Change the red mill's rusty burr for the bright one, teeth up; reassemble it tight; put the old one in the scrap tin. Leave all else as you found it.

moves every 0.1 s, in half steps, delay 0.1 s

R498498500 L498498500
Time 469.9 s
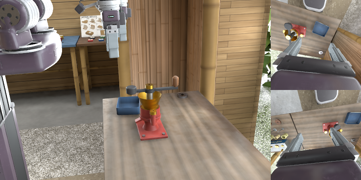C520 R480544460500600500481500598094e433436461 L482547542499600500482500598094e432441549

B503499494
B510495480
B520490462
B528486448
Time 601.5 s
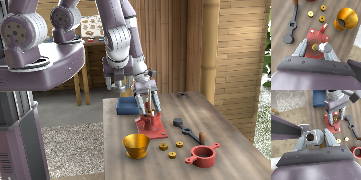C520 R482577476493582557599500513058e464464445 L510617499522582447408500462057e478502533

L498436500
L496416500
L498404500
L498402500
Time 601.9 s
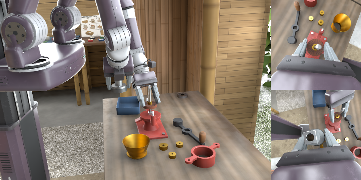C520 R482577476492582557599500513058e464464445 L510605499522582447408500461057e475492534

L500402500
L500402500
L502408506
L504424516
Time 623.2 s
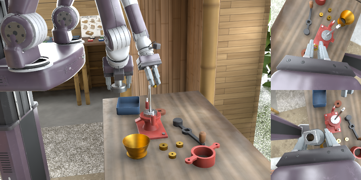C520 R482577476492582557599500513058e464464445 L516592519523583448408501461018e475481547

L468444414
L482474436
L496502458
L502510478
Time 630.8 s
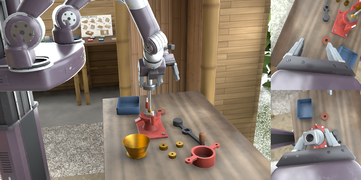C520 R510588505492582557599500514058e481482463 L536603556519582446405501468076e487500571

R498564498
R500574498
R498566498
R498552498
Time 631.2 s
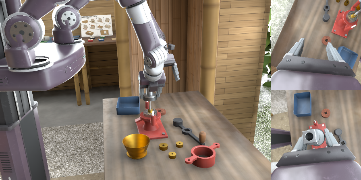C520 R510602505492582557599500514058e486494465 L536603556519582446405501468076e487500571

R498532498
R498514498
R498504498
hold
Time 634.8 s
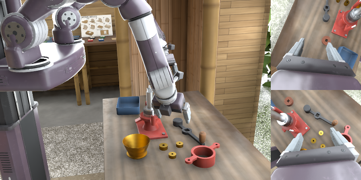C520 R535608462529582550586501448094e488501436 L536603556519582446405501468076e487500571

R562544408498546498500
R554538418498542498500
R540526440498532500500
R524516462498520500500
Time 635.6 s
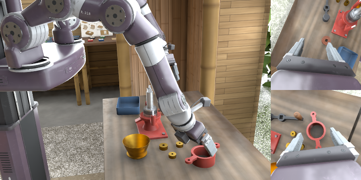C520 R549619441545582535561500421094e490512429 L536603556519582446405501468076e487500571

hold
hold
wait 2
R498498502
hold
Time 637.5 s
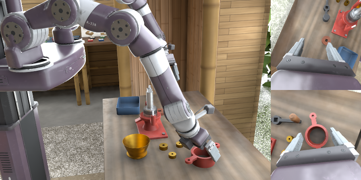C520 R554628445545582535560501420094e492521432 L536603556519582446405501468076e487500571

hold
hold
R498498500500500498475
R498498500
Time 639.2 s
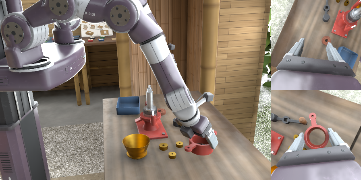C520 R552615448541582540570500428080e491509433 L536603556519582446405500468076e487500571

R432410594502458500500
R428418602502460500500
R426422600502460500500
R426422600502460500500
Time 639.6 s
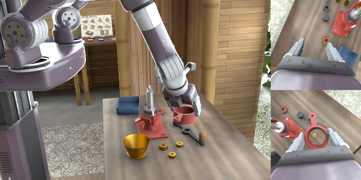C520 R537594469527582550589499454080e484486444 L536603556519582446405500468076e487500571

R424420600502460500500
R424420600502460500500
R426424598502460500500
R432438590502460500500
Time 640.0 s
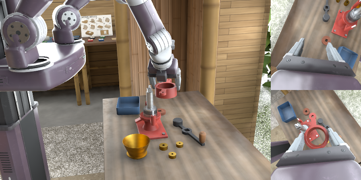C520 R524580488513582555597499477080e478475453 L536603556519582446405500468076e487500571

R440458576502462502500
R456498550502466502500
R474534526502472500500
R488558510502482500500
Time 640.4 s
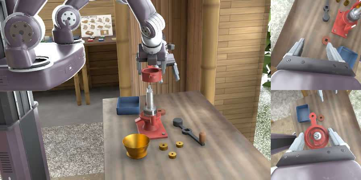C520 R511574504496582557600500507080e475472462 L536603557519582446405501468076e487500571

R496564500
R496570496
R494576496
R494578498
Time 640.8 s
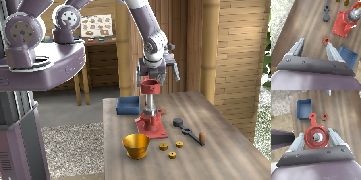C520 R511589505493582557599500512080e482484464 L536603556519582446405501468076e487500571

R496576496
R498560496
R498538496
R496516496
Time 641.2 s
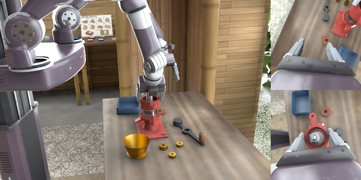C520 R511604505493582557599500512080e486495465 L536603556519582446405501468076e487500571

hold
hold
hold
hold
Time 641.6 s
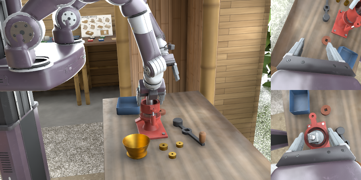C520 R510606505493582557599500512080e486496465 L536603556519582446405501468076e487500571

hold
hold
R498494496
hold
hold
R498496498
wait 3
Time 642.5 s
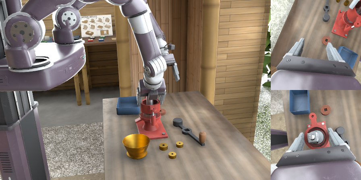C520 R510606505493582557599500512080e486496465 L536603556519582446405501468076e487500571

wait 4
R496498498
R496502498
R496506498
R498506496
R498506496
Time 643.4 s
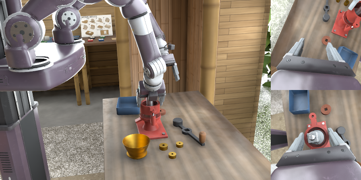C520 R510608505493582557599500512080e486497465 L536603556519582446405501468076e487500571

R498506498
R498508498
R496508498
R496506498
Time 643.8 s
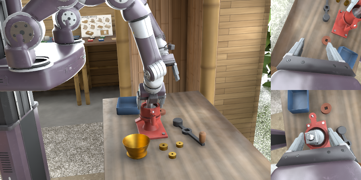C520 R510610505493582557599500512080e487500465 L536603556519582446405501468076e487500571

R498506498500502498500
R498504496
R498496498500500500500
hold
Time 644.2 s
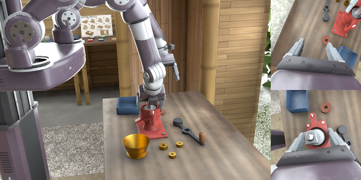C520 R510611505494582557599500511080e487501465 L536603556519582446405501468076e487500571

R498496498
hold
hold
hold
R496498498500500500514
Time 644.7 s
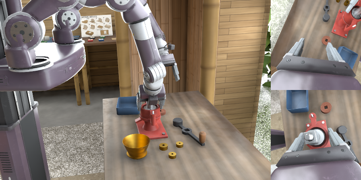C520 R510611505494582557599500511080e487501465 L536603556519582446405501468076e487500571

hold
hold
hold
R498498498
R500486490
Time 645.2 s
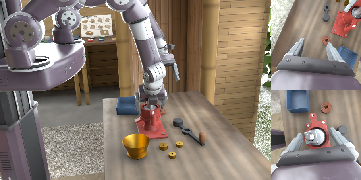C520 R510611505494582557599500511094e487501465 L536603556519582446405501468076e487500571

R500470478
R502454468
R502446462
R502454466498490492500
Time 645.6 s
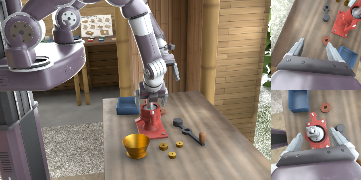C520 R511606501494582557599500511094e486496462 L536603556519582446405501468076e487500571

R502470472496476482500
R506486464492454470500
R512496450486436458500
R518506438486422452500
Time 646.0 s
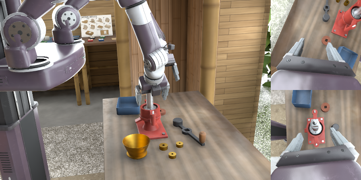C520 R512599494495584553595488529094e484489458 L536603556519582446405501468076e487500571

R520516432486412452500
R522522430486406454500
R522524430484402456500
R522524430484400458500
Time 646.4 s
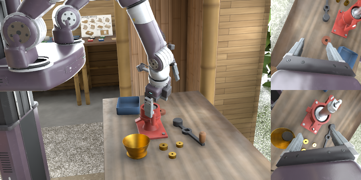C520 R516602480496591542552466579094e484490453 L536603556519582446405501468076e487500571

R522522430484400462460
R522522430484400466460
R524522430482400470460
R522526434482400474477
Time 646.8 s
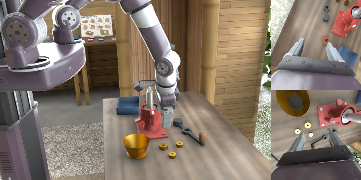C520 R522608464497596527467474591052e486495448 L536603556519582446405501468076e487500571

R520530440482402476500
R514540452482402480500
R508550464482402484500
R504556478482406488500
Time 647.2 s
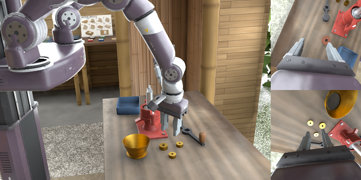C520 R526615452498599512412493546038e488502446 L536603556519582446405501468076e487500571

R500556490484414490500
R498544496488434494500
R498530498490456496500
R498514498494478498500
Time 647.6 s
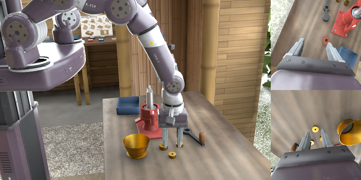C520 R527626450500600502400500493038e489510449 L536603556519582446405501468076e487500571

hold
hold
R498500500502502498500
hold
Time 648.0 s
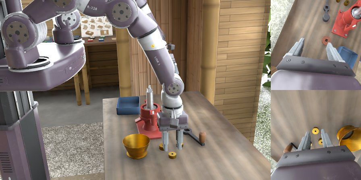C520 R527627450500600500401500486038e490511450 L536603556519582446405501468076e487500571

hold
hold
R500512500
R500526500
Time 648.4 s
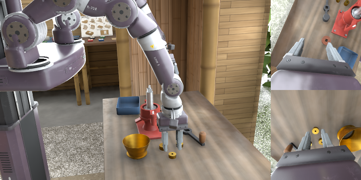C520 R527627450501600501401501487038e489511449 L536603556519582446405501468076e487500571

R500534500
R500530500
R500518500
hold
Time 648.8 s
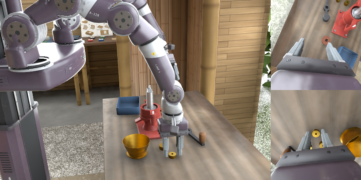C520 R527634450500600501401500487038e491518449 L536603556519582446405501468076e487500571

hold
R496498500500500500475
hold
R498498498
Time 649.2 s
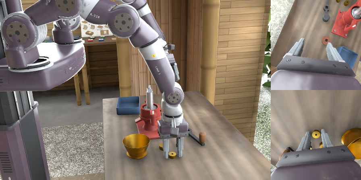C520 R527634451500600501401501487024e491518450 L536603556519582446405501468076e487500571

hold
hold
hold
R498490500
R498480500500498500500
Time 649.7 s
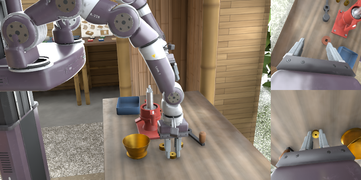C520 R527634450500600501401501487024e490517450 L536603556519582446405501468076e487500571

R498466500500484500500
R498454502500468500500
R492432512500446500500
R484416528500428500500
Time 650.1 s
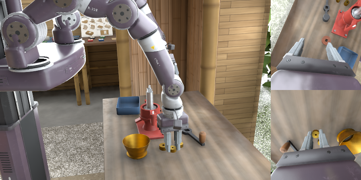C520 R527624452501600500406501465024e489508450 L536603556519582446405500468076e487500571

R474414556500414500500
R464422582500406502500
R456430598500404502500
R454436600500408500500
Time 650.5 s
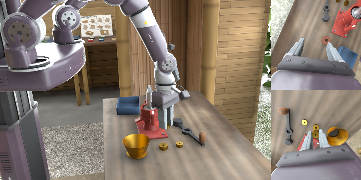C520 R520608467501600500447500415024e482492460 L536603556519582446405500468076e487500571

R458448590500416500500
R464464576502426502500
R478492550502440502500
R488516524502456502500
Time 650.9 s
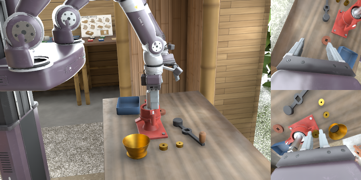C520 R514601483501600500499500400024e476486470 L536603557519582446405501468076e487500571

R494520508502476500500
R496512500
R498504498
R498500498500500500500
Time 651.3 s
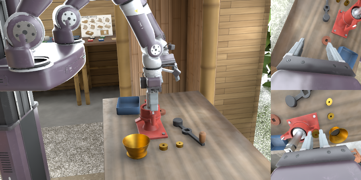C520 R513604484500600501509501400024e477488471 L536603556519582446405501468076e487500571

hold
hold
hold
R498498498498500500500
hold
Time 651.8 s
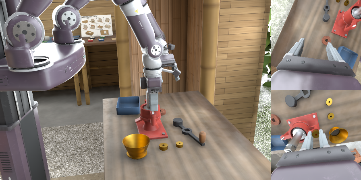C520 R513604484500600500510500400024e477489471 L536603556519582446405501468076e487500571

hold
R496498500
hold
R494500498502500500500
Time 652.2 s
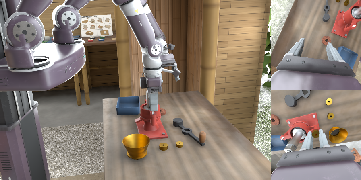C520 R513604484500600500510500400024e477489471 L536603556519582446405501468076e487500571

R496502498
R496506498
R498508498
R498510498
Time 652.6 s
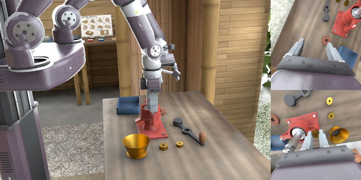C520 R513606484500600500509500400024e478490471 L536603556519582446405501468076e487500571

R498508498
R498508498
hold
hold
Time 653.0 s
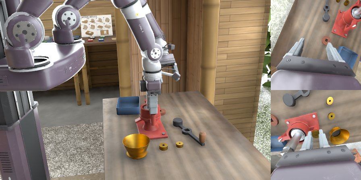C520 R513607484500600500510500400024e478491471 L536603556519582446405501468076e487500571

hold
R498504498500548500500
R498504500500598500500
R498504500500620500500
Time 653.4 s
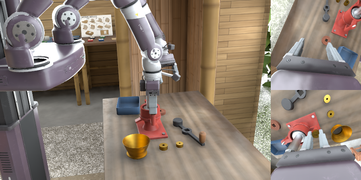C520 R513607484500600500487500401024e478491471 L536603556519582446405501468076e487500571

R498504500500624500500
R498504498500624500500
R498504498500624500500
R498504498500624502500
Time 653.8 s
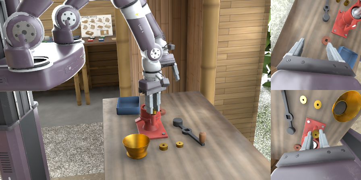C520 R513607485500600500415501448024e478491471 L536603556519582446405501468076e487500571

R498504498500622502500
R498504498500622500500
R498504498500624500500
R498504498500624502500
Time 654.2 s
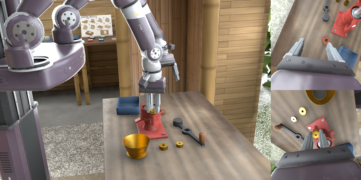C520 R513607485501600500410500544024e478491471 L536603556519582446405501468076e487500571

R496504498500624502500
R496504498500624500500
R496504498500622500500
R496504498500624502500
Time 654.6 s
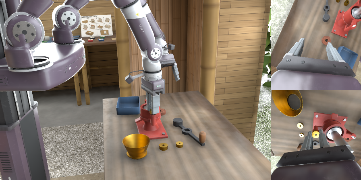C520 R513607484501600500467500594024e478491472 L536603556519582446405501468076e487500571

R496504498500624500500
R496504500500624500500
R496504500502624500500
R496504500502624500500
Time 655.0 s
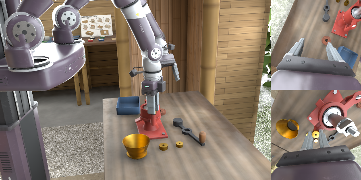C520 R513607484500600500562500578024e479491472 L536603556519582446405501468076e487500571

R496504500500622500500
R496504500500624500500
R496504500502624500500
R496504500502624500500
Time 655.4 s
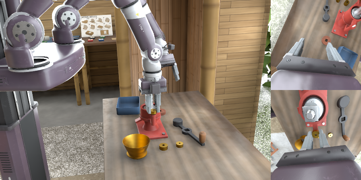C520 R513607484500600500600500501024e479491472 L536603556519582446405501468076e487500571

R496504500500624500500
R498504500500622500500
R498504500502614500500
R498504500502574500500
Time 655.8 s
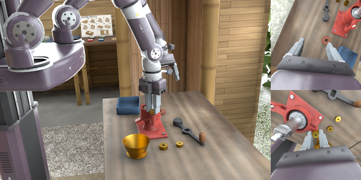C520 R513607484500600500573500431024e479491472 L536603556519582446405501468076e487500571

R498504500500530500500
hold
hold
R498498498
hold
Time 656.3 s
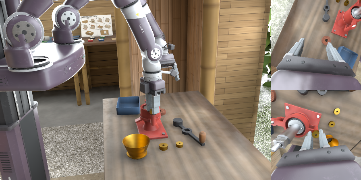C520 R513607484500600500555500417024e479491472 L536603556519582446405501468076e487500571

hold
hold
R498500500500452500512
R498502500500402500500
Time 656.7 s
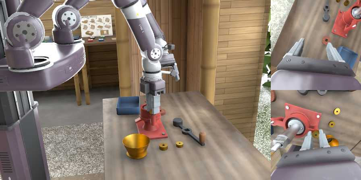C520 R513607484500600500558500419024e479491472 L536603556519582446405501468076e487500571

R498504498502382500500
R498500498502380500500
R496498498500378500500
R496498498500378500500
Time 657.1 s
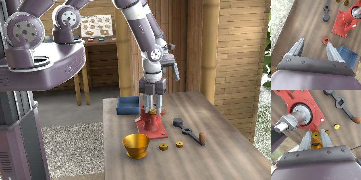C520 R513608485500600500600500490036e479491472 L536603556519582446405501468076e487500571

R498498498500380500500
R498498498500380500500
R498498498502380500500
R498498498502380500500
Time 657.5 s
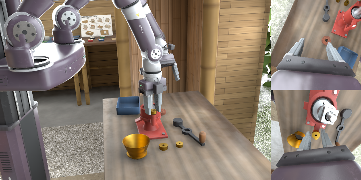C520 R513608484500600500570500571036e479491472 L536603556519582446405501468076e487500571

R498498498500380500500
R498498498500378498500
R498498500500378498500
R498498498500380500500
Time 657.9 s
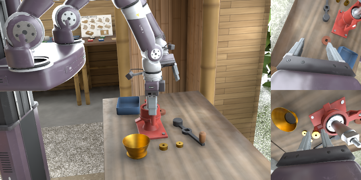C520 R513607484500600500501500600036e479491472 L536603556519582446405501468076e487500571

R498498498500380500500
R498498498500378500500
R498498498500380500500
R498498498500380500500
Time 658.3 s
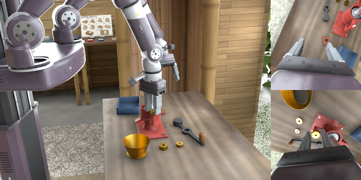C520 R513607484500600500417500555036e479491472 L536603556519582446405501468076e487500571

R498498498500378500500
R498498498500378500500
R498498500502380500500
R498498500502380498500
